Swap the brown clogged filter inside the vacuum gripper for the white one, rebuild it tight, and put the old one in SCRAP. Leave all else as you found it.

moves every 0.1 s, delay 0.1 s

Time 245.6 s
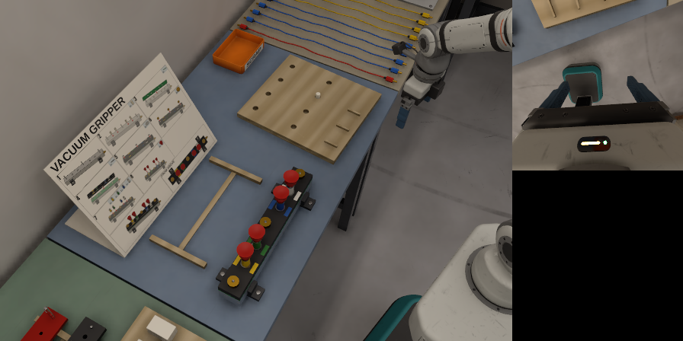C554 R595747478500600500567500574110e620633409

hold
B500500497
B500500488
B500500473
R501500500 B500500457
B500500441
R501500500 B500499427
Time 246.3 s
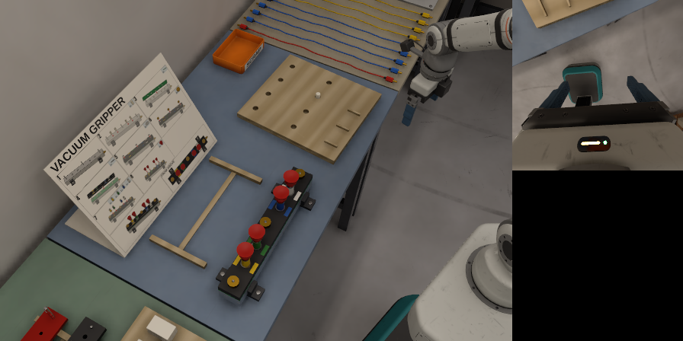C554 R603747481500600500572500569110e623633410

R501500500 B500498413
R501500501 B501498402
B501496393
R501500501500501500500 B502496389
B501496386
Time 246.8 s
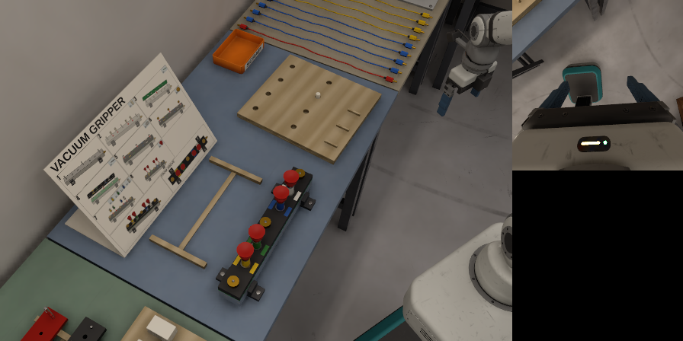C554 R631747487500600500587500550110e633633413

R500499498 B501494387
B501492396
B500492404
B500491412
B502488429
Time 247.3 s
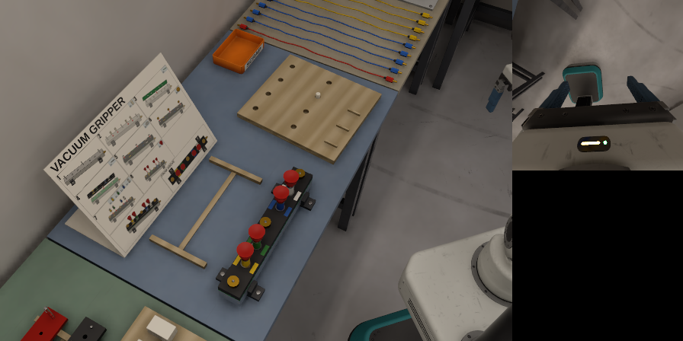C554 R663746484500600500597500524110e645633413

R500502503 B501488443
B500489457
hold
R501502503500499500500 B505487494
R498500500 B512487511
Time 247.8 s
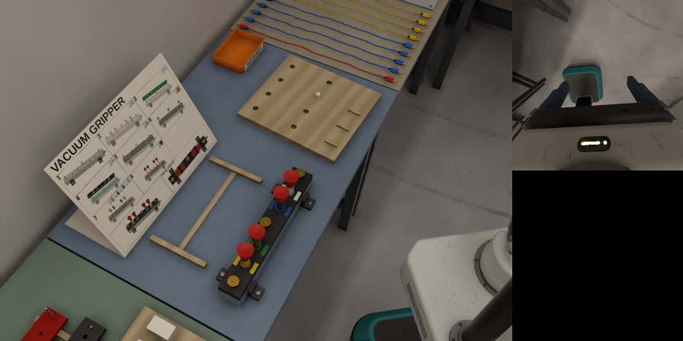C554 R676747483500600500599500513110e650633414

B522488534
R499501502 B530489559
R498501502 B537491582
B543494600
R498500501 B546497613
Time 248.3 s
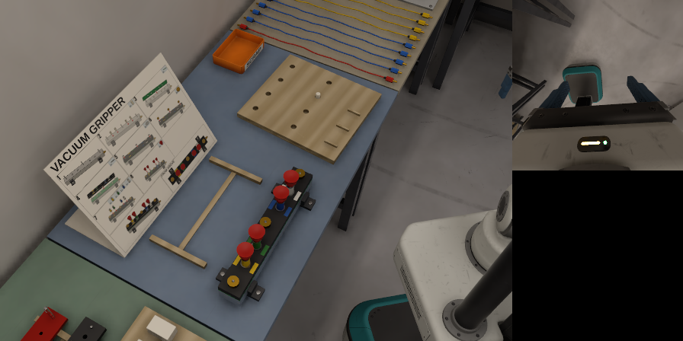C554 R664747502500600500598500521110e644633430

B547498618
B546501619
B544504611
B538506599
B528506584
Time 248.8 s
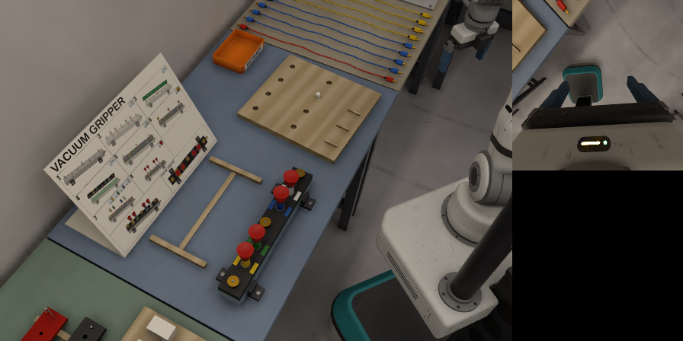C554 R625747527500600500589500546110e626633452

B521510553
R500500500 B511513521
hold
R505499498
hold
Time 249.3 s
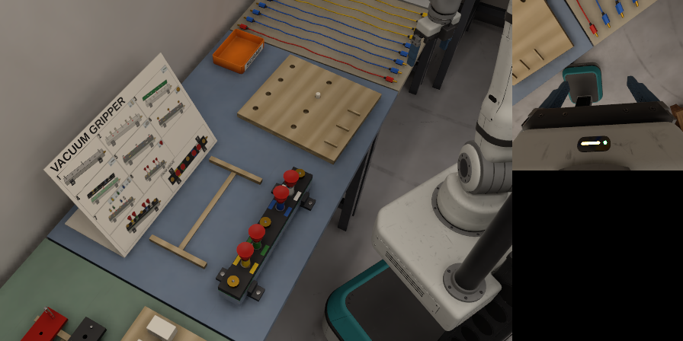C554 R613747531500600500584500554110e619633457

hold
hold
hold
hold
hold
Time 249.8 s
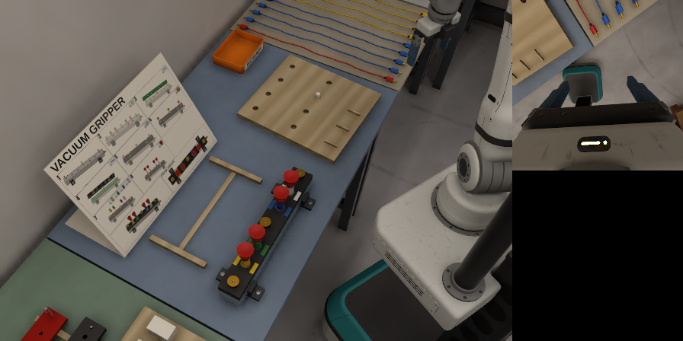C554 R613747531500600500584500554110e619633457

hold
R496498496500503500500 B500500500
R489497490500506500460
R478498481500511500460
R470499471500515500460
R464501465500517500460
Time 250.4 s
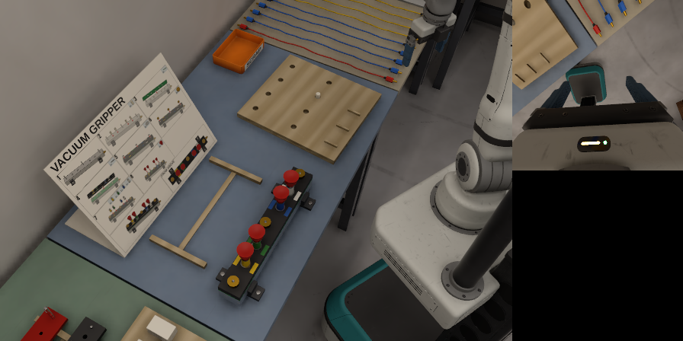C554 R607746526500600500590500544097e617631452

R460502463500518500460
R458502462500519501460
R458502461500519501460
R459503462500519501500
R459503462500520501500
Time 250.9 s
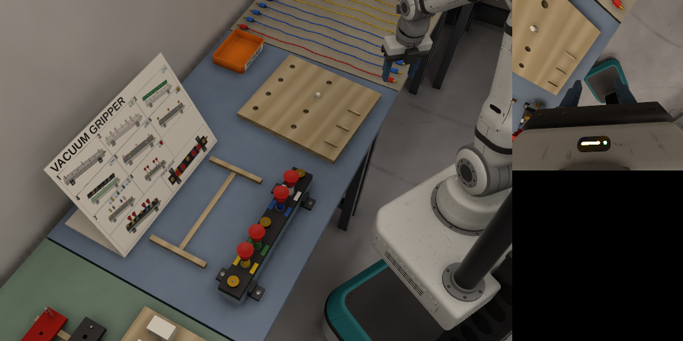C554 R586748506500600501599500512052e613628440

R458502462499520501500
R458502462499519501500
R458503462500519501500
R458503462500519501500
R458502462499519501500
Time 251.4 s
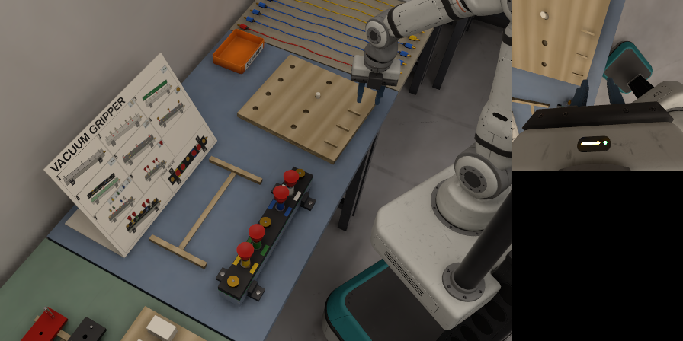C554 R564749486500600501597500476034e609628434

R458502462499519501500
R458503461499519501500
R458503461499519501500
R458503462499519501500
R458503463500519501500
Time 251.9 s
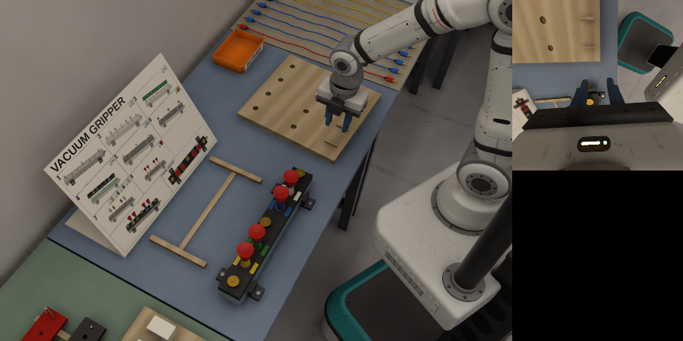C554 R542751466500600500583500445034e601629433

R460504464500519501500
R464505468499517500500
R475507477499513500500
R485508487499509501500
R494505495500505501500
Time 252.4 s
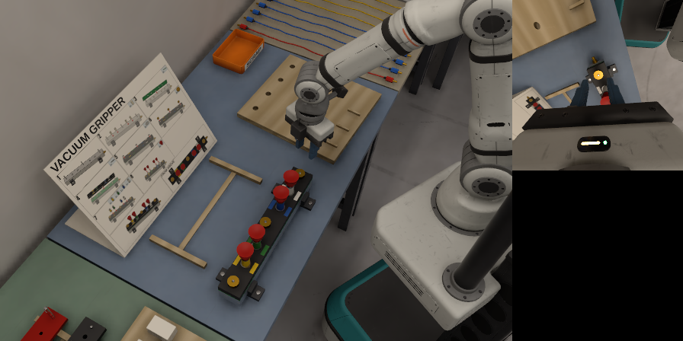C554 R525753450501600501564500423034e590632431

hold
hold
hold
R499506499
R499514498499500500500
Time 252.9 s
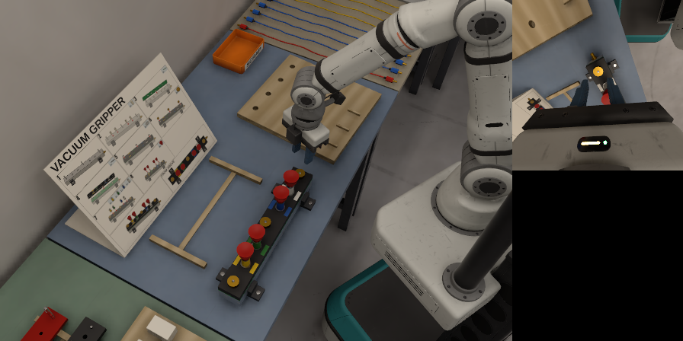C554 R524755449500600501562500421034e589632431

R499525498
R500532499
R500533500
R501529500
R501521500
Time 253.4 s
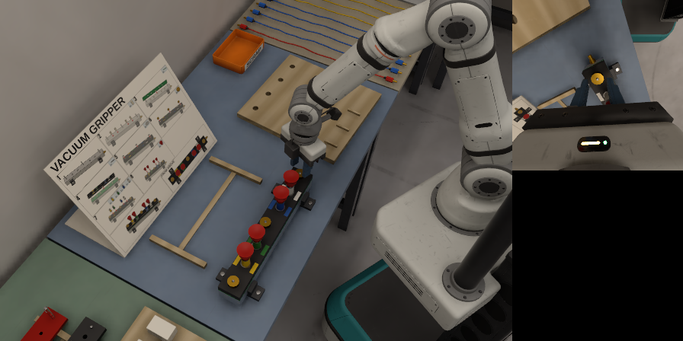C554 R524770449501600500561499421034e578637434

R500515500
R500508500
hold
hold
R500500499500500500466
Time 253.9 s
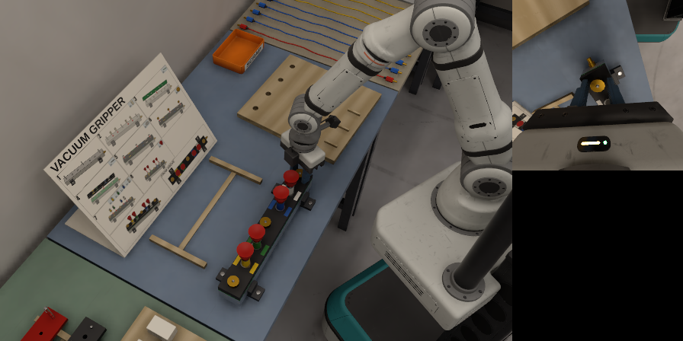C554 R524774449500600500561500421034e575639435

R500500500
hold
hold
hold
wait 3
R501499500500478500500
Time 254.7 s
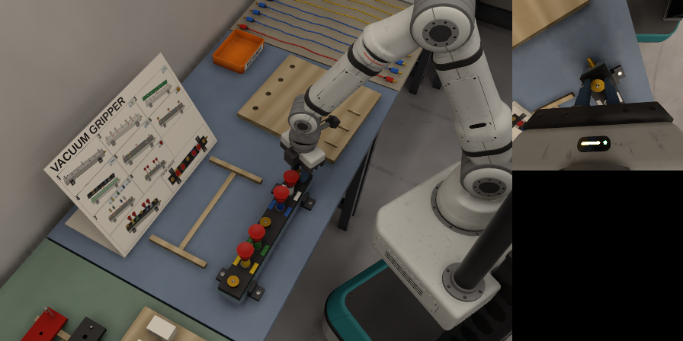C554 R524774449500600500561500421024e575639435

R501499500500456500500
R501499500500445500500
R501499500500444500500
R500499500500445500500
R500499500500445500500
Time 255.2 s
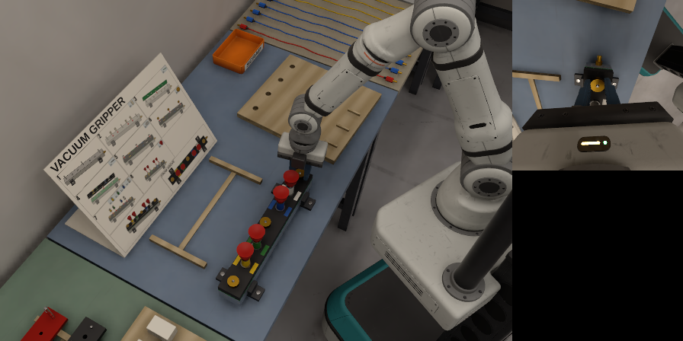C554 R524774449500600500599500490024e575639435

R500499500500445500500
R500499500500445500500
R500499500500445500500
R500499500500445500500
R500499500500445500500
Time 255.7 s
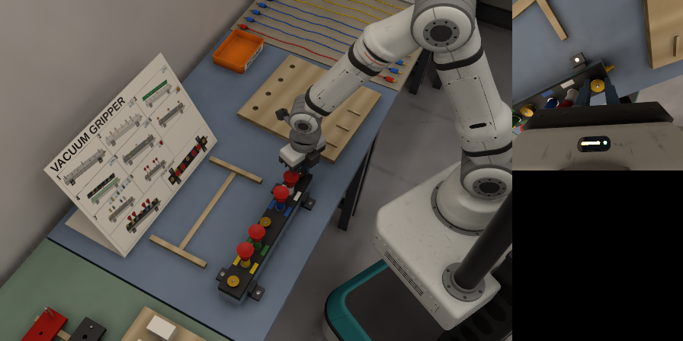C554 R524774449500600500563500578024e575639435

R500499499500446500500
R500499499500446500500
R500499499500445500500
R500499499500445500500
R500499499500445500500
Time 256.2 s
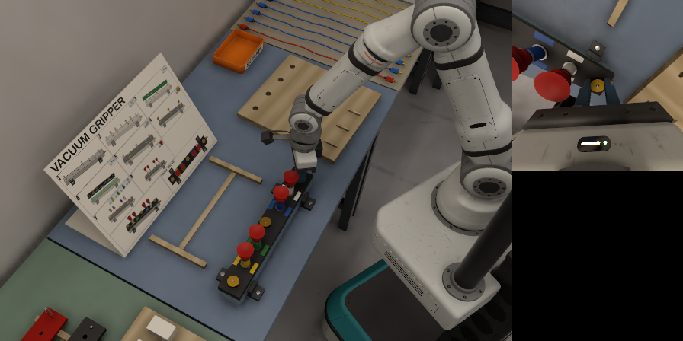C554 R524774449500600500469500595024e575639435

R500499499500445500500
R500499499500445500500
R500499499500445500500
R500499499500445500500
R500499498500446500500
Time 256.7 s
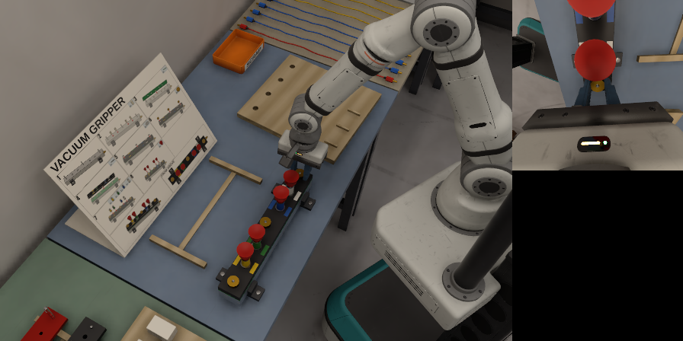C554 R524774449500600500403500525024e575639435

R501499498500446500500
R501499498500445500500
R501499498500445500500
R501499498500445500500
R501499499500449500500
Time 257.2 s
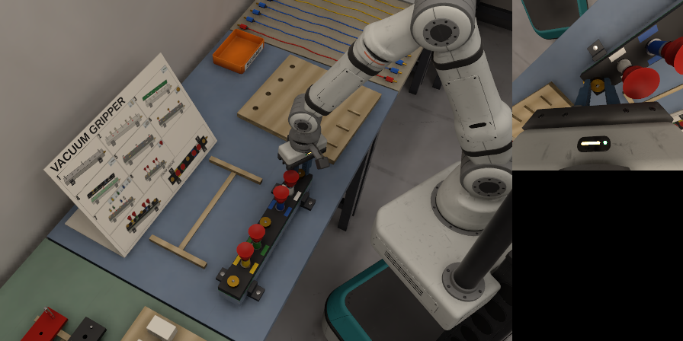C554 R524774449500600500433500426024e575639435

R501499499500467500500
hold
R501500499500498500500
hold
R501500499500500500510
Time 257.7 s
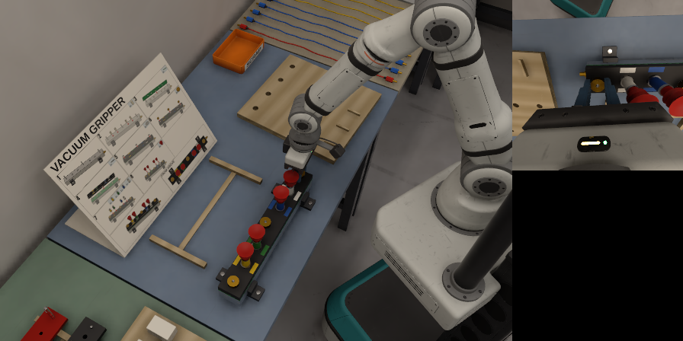C554 R524774449500600500458500409024e575639435

R501500499500500500508
hold
hold
R501499499500505500500
R500499500500524500500
R500500500500545500500
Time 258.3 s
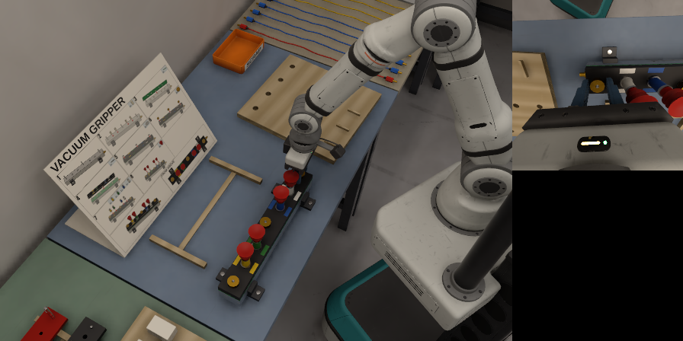C554 R524774449500600500452500412032e575639435

R500500500500555500500
R500500500500557500500
R500500500500558500500
R500500500500558500500
R500500500500557500500
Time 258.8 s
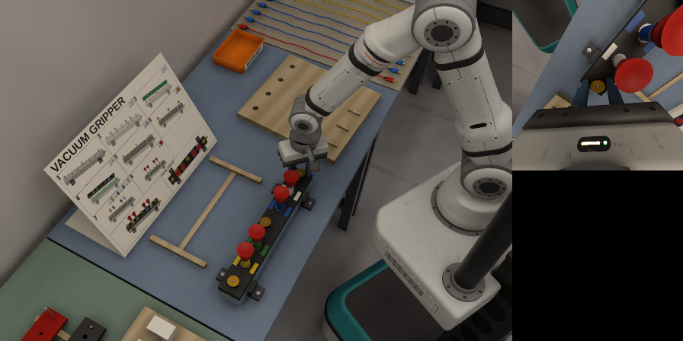C554 R524774449500600500400500493032e575639435

R500500500500557500500
R500500500500558500500
R500500500500558500500
R501499500500557500500
R501499500500557500500
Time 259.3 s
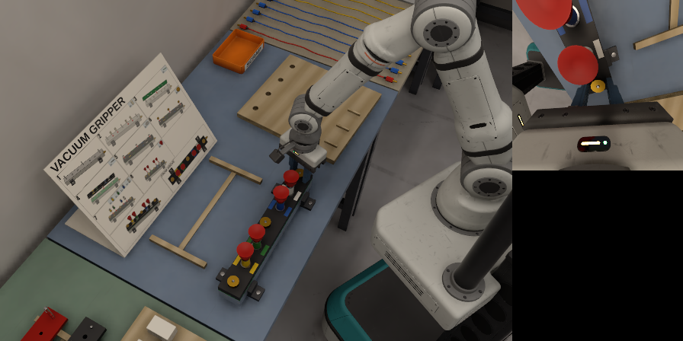C554 R524774449500600500444500583032e575639435

R500500500500558500500
R500500500500558500500
R500500500500557500500
R500500500500557500500
R500500500500558500500
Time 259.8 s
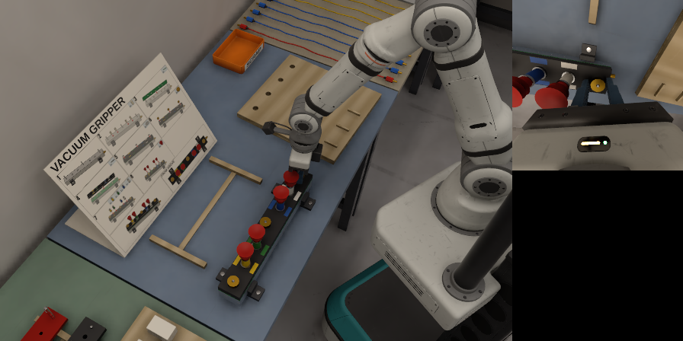C554 R524774449500600500543500590032e575639435

R500500500500558500500
R500499500500557501500
R500500500500557501500
R500500500500558500500
R500500500499558500500
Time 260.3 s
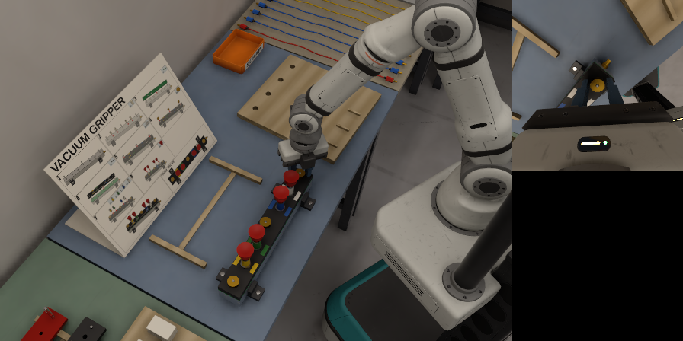C554 R524774449500600500600500508032e575639435

R500500500500558500500
R501500500500557500500
R500500499500557500500
R500499500500554500500
R500499500500535500500
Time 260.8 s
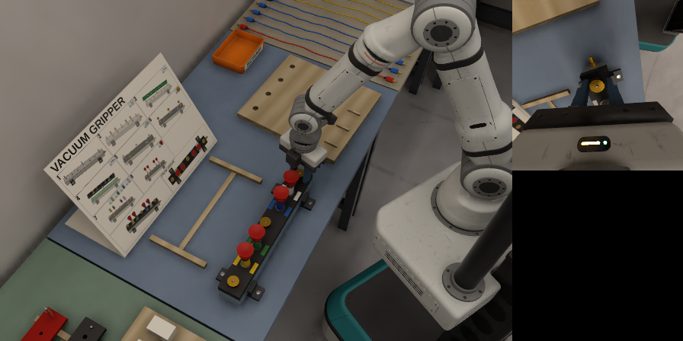C554 R524774449500600500557500418032e575639435

hold
hold
R500500500500500500489
hold
hold
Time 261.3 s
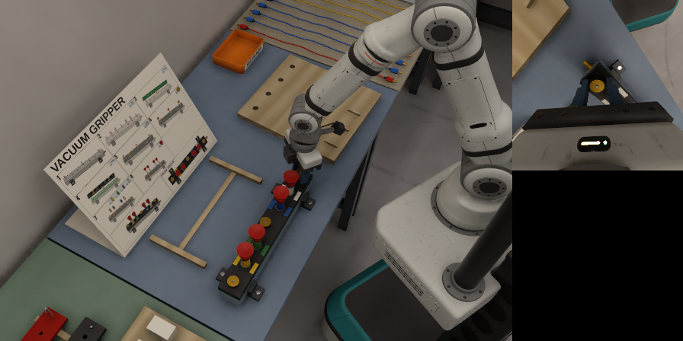C554 R524774449500600500538500408029e575639435

hold
R501500499500496500500
R501500499500476500500
R501500499500455500500
R501500499500444500500
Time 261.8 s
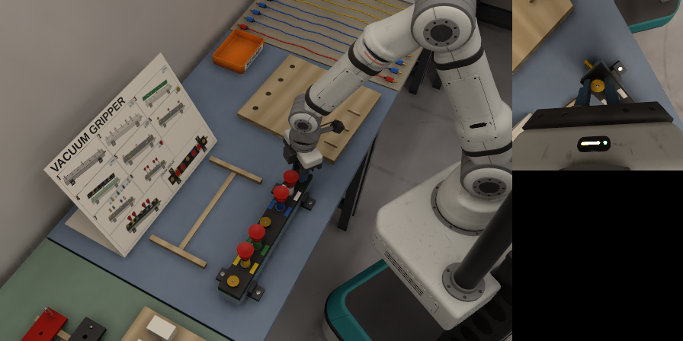C554 R524774449500600500558500418025e575639435

R501500499500442500500
R501500499500442500500
R501500499500442500500
R501500499500441500500
R501500499500441500500
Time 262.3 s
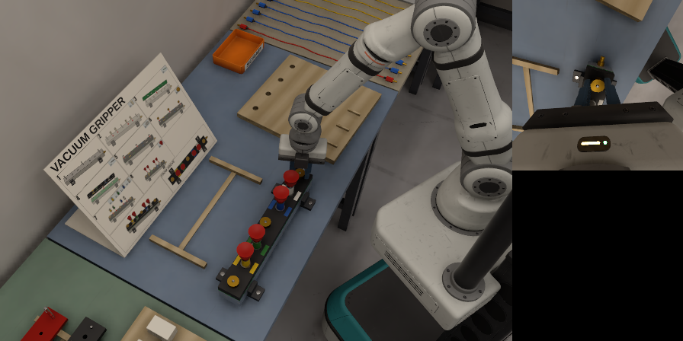C554 R524774449500600500600500508025e575639435

R501500499500442500500
R501500499500442500500
R501500499500442500500
R501500499500441500500
R501500499500441500500
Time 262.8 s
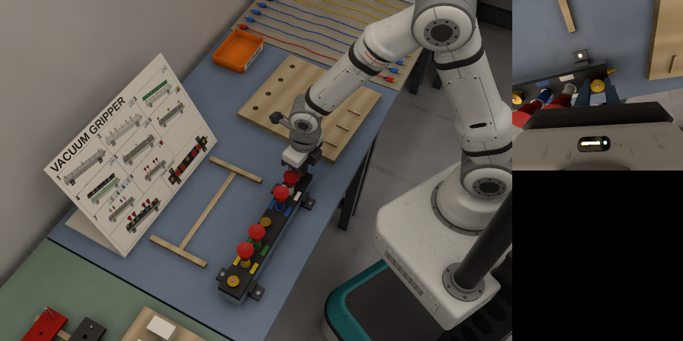C554 R524774449500600500543500590025e575639435

R501500499500442500500
R501500499500442500500
R501500499500441500500
R501500499500441500500
R501500499500442500500
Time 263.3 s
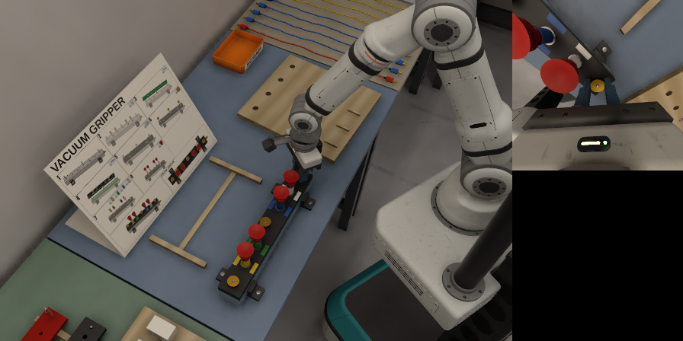C554 R524774449500600500443500582025e575639435

R501500499500442500500
R501500499500441500500
R501500499500441500500
R501500499500442500500
R501500499500442500500
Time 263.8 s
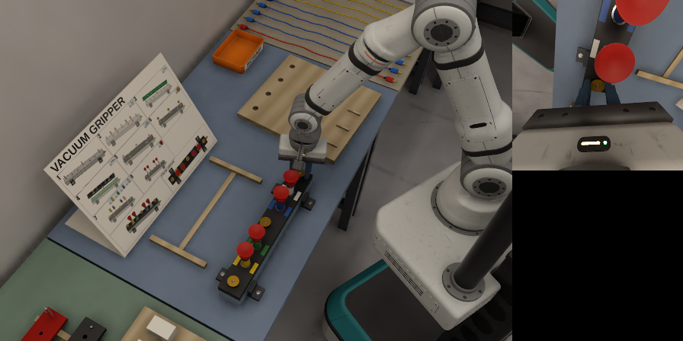C554 R524774449500600500400500492025e575639435

R501500499500441500500
R501500499500441500500
R501500499500445500500
R501500499500465500500
R501500499500486500500
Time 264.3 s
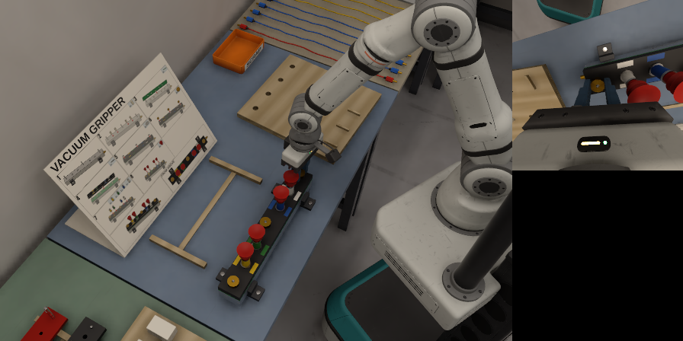C554 R524774449500600500452500412025e575639435

hold
hold
R501500499500500500510
R501500499500500500508
hold
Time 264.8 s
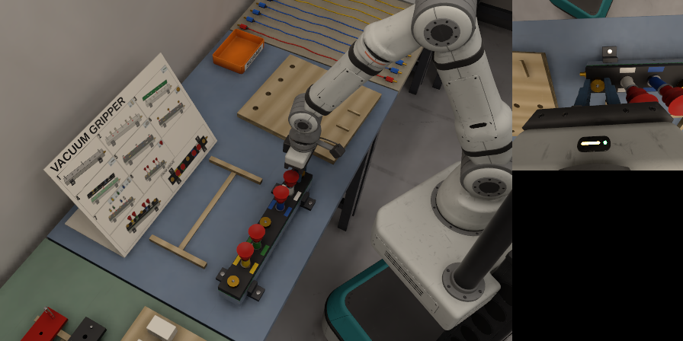C554 R524774449500600500457500410032e575639435

hold
R500500500500503500500
R500500500500523500500
R500500500500544500500
R500500500500555500500
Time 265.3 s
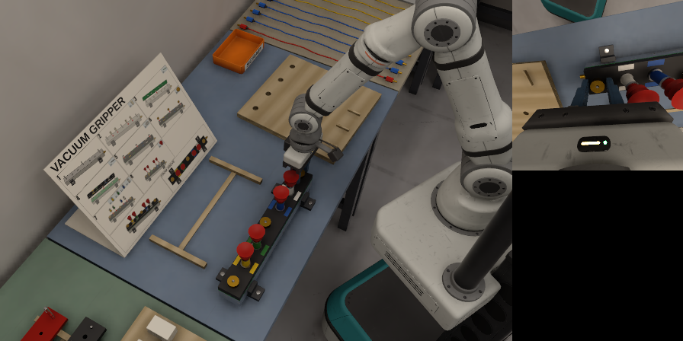C554 R524774449500600500431500428033e575639435

R500500500500557500500
R500500500500558500500
R500499500500558500500
R500499500500558500500
R500500500500557500500
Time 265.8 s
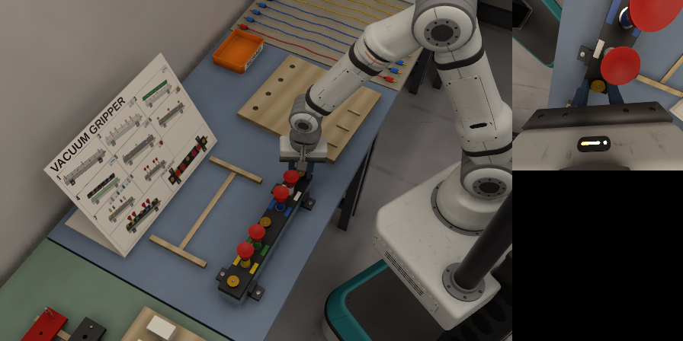C554 R524774449500600500403500524033e575639435

R500500500500557500500
R500500500500558500500
R500500500500558500500
R500500500500557500500
R500500500500557500500
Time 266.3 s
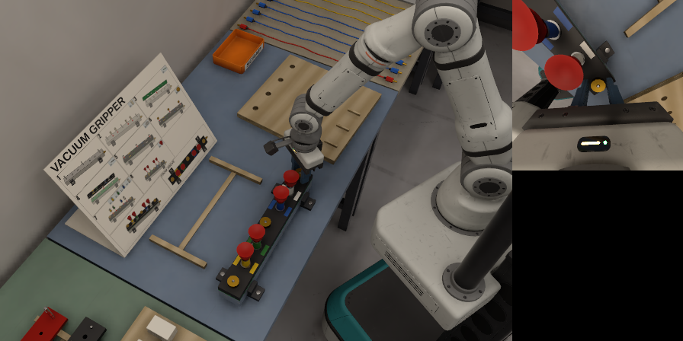C554 R524774449500600500472500596033e575639435

R500500500500558500500
R500500500500558500500
R500500500500557500500
R500499500499557500500
R500499500499558500500
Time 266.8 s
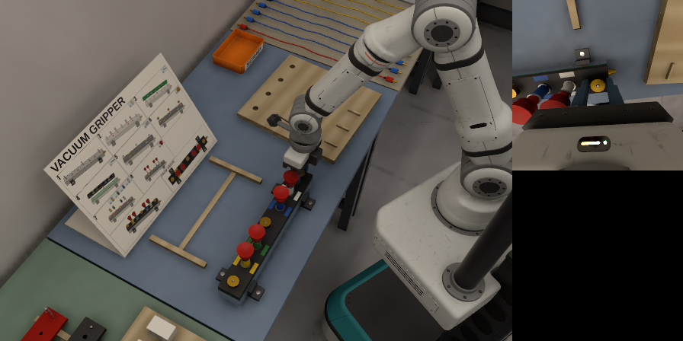C554 R524774449500600500569500572033e575639435

R500500500500558500500
R500500500500557500500
R501500500500557500500
R501500500500558500500
R500500500500558500500
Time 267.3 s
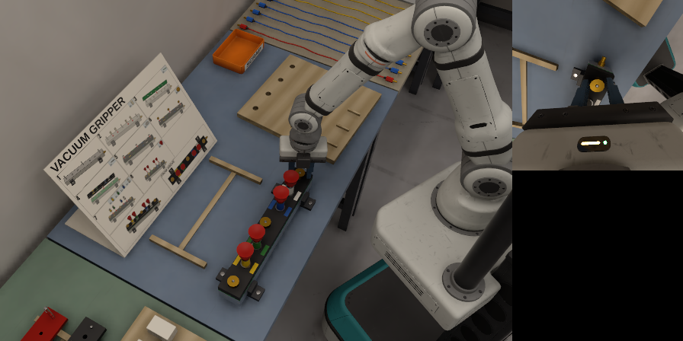C554 R524774449500600500597500476033e575639435

R500500500500558500500
R500500500500557500500
R500500500500553500500
R500499500500534500500
R500499500500514500500
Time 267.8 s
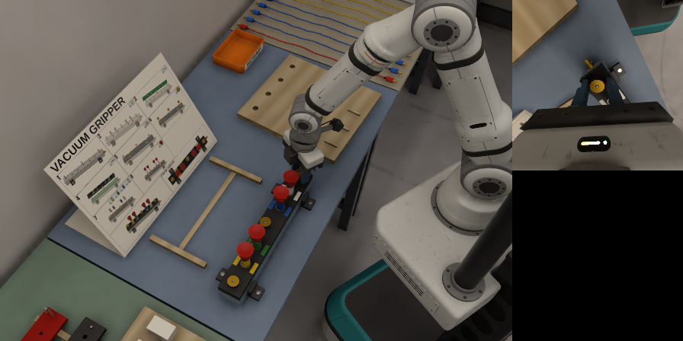C554 R524774449500600499540499409033e575639435

hold
R500500499500500500489
hold
R500500500
hold
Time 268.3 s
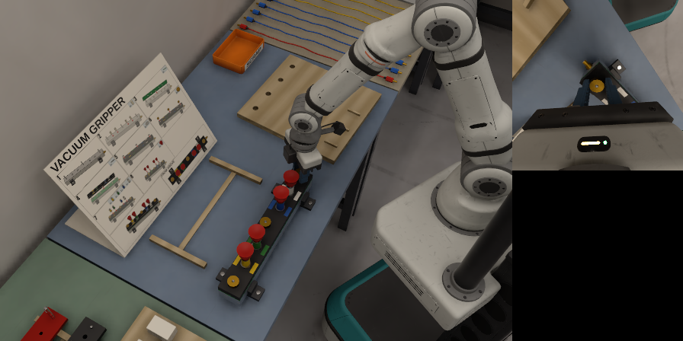C554 R524774449500600500538500408025e575639435

R501500499500496500500
R501500499500476500500
R501500499500455500500
R501500499500444500500
R501500499500442500500
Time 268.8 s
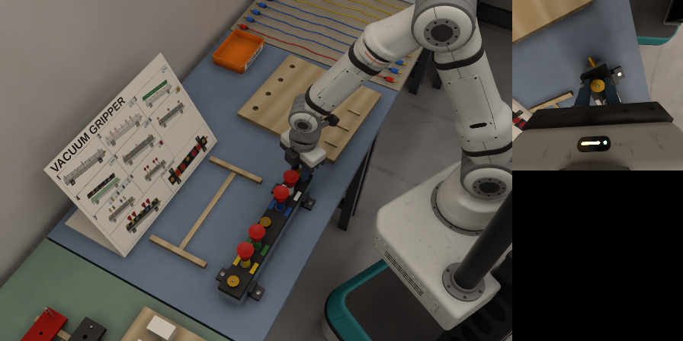C554 R524774449500600500580500439025e575639435

R501500499500442500500
R501500500500442500500
R501500500500441500500
R501500500500441500500
R501500500500442500500
